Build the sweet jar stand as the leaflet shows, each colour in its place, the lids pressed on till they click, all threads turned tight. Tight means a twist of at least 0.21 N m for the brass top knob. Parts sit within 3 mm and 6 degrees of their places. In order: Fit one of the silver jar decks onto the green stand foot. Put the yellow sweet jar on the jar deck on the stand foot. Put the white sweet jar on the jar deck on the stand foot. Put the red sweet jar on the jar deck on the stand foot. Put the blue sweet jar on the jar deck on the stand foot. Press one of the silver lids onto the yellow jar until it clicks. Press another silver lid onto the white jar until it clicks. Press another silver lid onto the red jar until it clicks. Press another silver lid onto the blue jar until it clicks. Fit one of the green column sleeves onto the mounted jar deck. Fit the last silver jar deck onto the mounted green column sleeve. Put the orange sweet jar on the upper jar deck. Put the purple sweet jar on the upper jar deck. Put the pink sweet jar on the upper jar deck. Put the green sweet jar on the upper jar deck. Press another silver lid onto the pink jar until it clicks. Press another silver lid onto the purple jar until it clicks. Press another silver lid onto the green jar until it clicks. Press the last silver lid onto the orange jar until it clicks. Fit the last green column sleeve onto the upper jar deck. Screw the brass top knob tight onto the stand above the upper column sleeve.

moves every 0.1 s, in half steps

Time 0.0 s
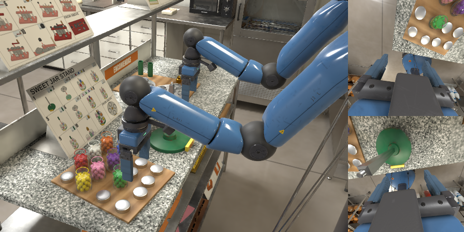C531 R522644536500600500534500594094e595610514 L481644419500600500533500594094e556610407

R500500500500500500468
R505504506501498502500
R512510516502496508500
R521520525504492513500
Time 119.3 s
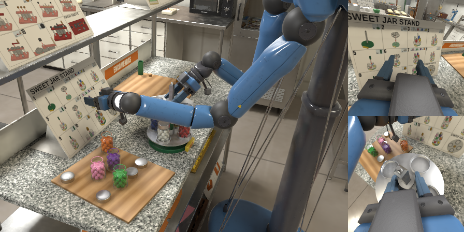C531 R502650529431567472462500593047e604647581 L427647528427526564566500575061e549634482

R500522502500500500515
R500510502
R500502500
hold
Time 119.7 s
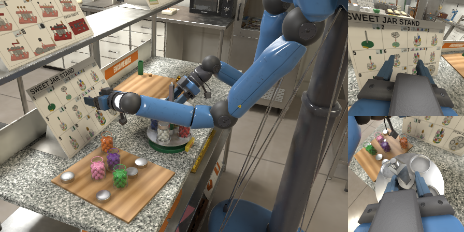C531 R502653529431567472462500593047e605647582 L427647528427526564566500575061e549634482

hold
hold
hold
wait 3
R500500502
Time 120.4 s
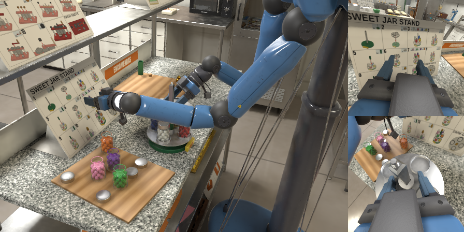C531 R502653529431567472462500593062e605647582 L427647528427526564566500575061e549634482

hold
hold
hold
R513488505 L505506495497502497494
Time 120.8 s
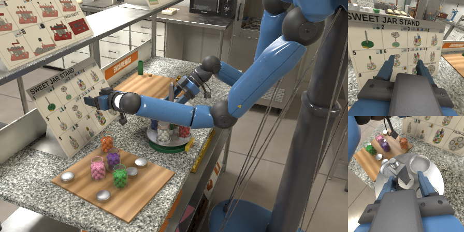C531 R502653529431567472462500593062e605647582 L427647528428526564566500575061e549634482

R527476510 L511512487492502492500
R535468517 L517520478486504485500
R536464525 L522526470483508481500
R527472537500498500500 L523530466479508478500
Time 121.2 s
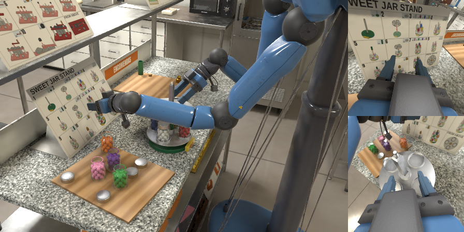C531 R510646534431567472462500593062e609647585 L431652522435542563569500572055e549635480

R511484549500494500500 L525532464476508477500
R491492559500494502500 L526536463476510477500
R470498566500494502500 L526538461476510477500
R449498565498494502500 L525532464477508479500
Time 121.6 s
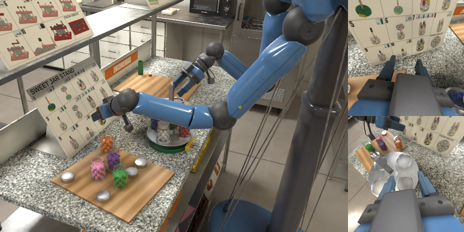C531 R507645546432566469458500591062e612647585 L436659515446561558574500568055e547633478

R432498561 L523528466479508480500
R422506555500498502500 L518528471482506484500
R417514552500498502500 L515528478485506487500
R419524549500498502500 L509526488490504492500
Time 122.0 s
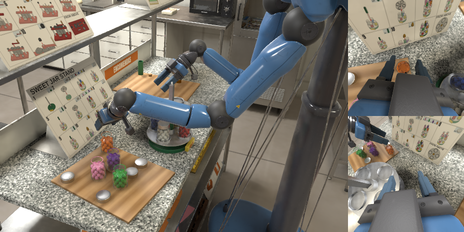C531 R488647559432565466455500589062e600647583 L441666508458575551577500564055e545632477

R422532546500496500500 L505520493495502495500
R426536544 L502512500498500498500
R427536541500498502500
R438534535500498502500
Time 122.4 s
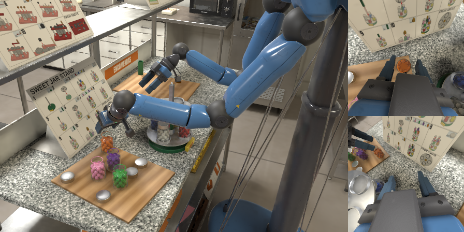C531 R473654568432564464453500588062e587645585 L441669508459577550577500563055e545632477

R449528528
R462522521 L502498500
R473516516500500500500
R488508509
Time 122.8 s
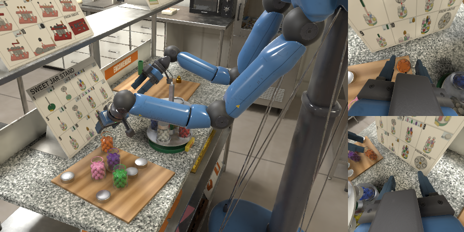C531 R464659574433564463452500588062e580643587 L441669508459576550577500563055e545632477

hold
hold
hold
hold
